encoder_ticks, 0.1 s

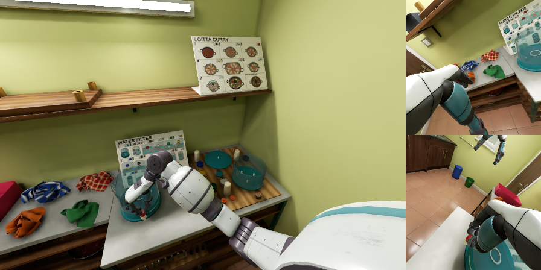R joints 35 16 -22 103 55 -94 -44, 602 -38 132, 0 0 -100, 17 99 0, 7, tips 22 43 153, 34 68 155, 9 72 154. L joints 22 64 -8 129 50 -81 38, 550 372 286, 0 0 -100, -100 0 0, 119, tips 21 13 152, 30 -130 154, 6 -130 154. Torso joints 558. Base. Head -33 31. Camera 118 -49 761, 72 -47 -52, -55 -84 0
2444,2228,1800,3217,2674,978,1552,7,22,43,153,34,68,155,9,72,154,2295,2774,1959,3515,2612,1126,2483,119,21,13,152,30,-130,154,6,-130,154,558,0,0,2048,1671,2401

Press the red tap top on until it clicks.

2439,2229,1798,3211,2672,987,1546,0,22,48,153,34,65,155,9,67,154,2295,2774,1959,3515,2612,1126,2483,119,21,13,152,30,-130,154,6,-130,154,558,0,0,2048,1671,2401
